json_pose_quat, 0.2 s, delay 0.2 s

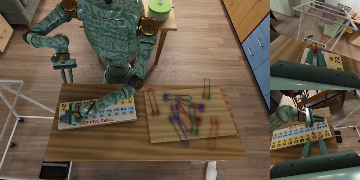R 457 -98 1077, 63 32 -71, 46 -89 1, 25. L 644 -69 961, 42 -76 -49, -88 -48 -1, 13. Base. Camera 763 375 1849, -45 -12 -89, -33 94 4
{"right": {"position": [0.457, -0.098, 1.077], "rotation": [0.088, -0.898, -0.221, -0.370], "gripper": 0.025}, "left": {"position": [0.644, -0.069, 0.961], "rotation": [0.256, 0.741, -0.444, 0.434], "gripper": 0.013}, "base": [0.000, 0.000, 0.000]}

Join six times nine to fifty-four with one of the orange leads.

{"left": {"position": [0.640, -0.074, 0.953], "gripper": 0.000}}
